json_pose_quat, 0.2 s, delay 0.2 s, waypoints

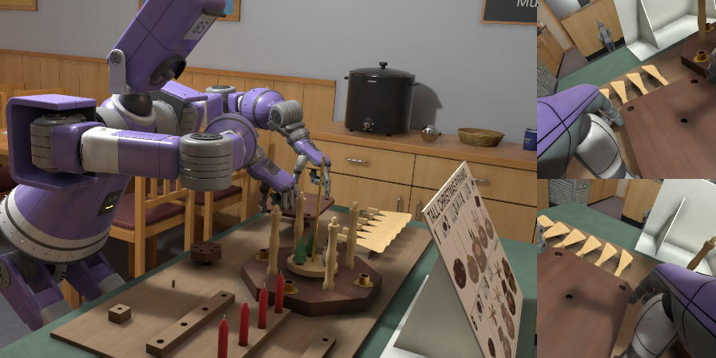R 401 182 88, 2 24 -97, 100 -3 1, 54, tips 12 -1 124, 14 94 125, 7 43 73, -10 41 65. L 405 343 99, 1 -18 -98, -100 2 -1, 56, tips 11 3 125, 13 -93 125, 6 -44 72, -10 -40 64. Base. Camera 913 -962 485, -42 87 -25, 89 45 6
{"right": {"position": [0.401, 0.182, 0.088], "rotation": [0.081, -0.711, -0.692, -0.093], "gripper": 0.054, "thumb": [0.012, -0.001, 0.124], "index": [0.014, 0.094, 0.125], "middle": [0.007, 0.043, 0.073], "ring": [-0.010, 0.041, 0.065]}, "left": {"position": [0.405, 0.343, 0.099], "rotation": [0.059, 0.697, -0.711, 0.066], "gripper": 0.056, "thumb": [0.011, 0.003, 0.125], "index": [0.013, -0.093, 0.125], "middle": [0.006, -0.044, 0.072], "ring": [-0.010, -0.040, 0.064]}, "base": [0.000, 0.000, 0.000]}

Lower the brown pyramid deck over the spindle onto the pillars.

{"right": {"position": [0.437, 0.149, 0.156], "rotation": [0.115, -0.718, -0.674, -0.132], "gripper": 0.052, "thumb": [0.015, 0.001, 0.124], "index": [0.016, 0.093, 0.125], "middle": [0.006, 0.043, 0.074], "ring": [-0.010, 0.041, 0.066]}, "left": {"position": [0.452, 0.307, 0.163], "rotation": [0.074, 0.681, -0.725, 0.076], "thumb": [0.015, 0.002, 0.125], "index": [0.015, -0.093, 0.126], "ring": [-0.010, -0.040, 0.065]}}
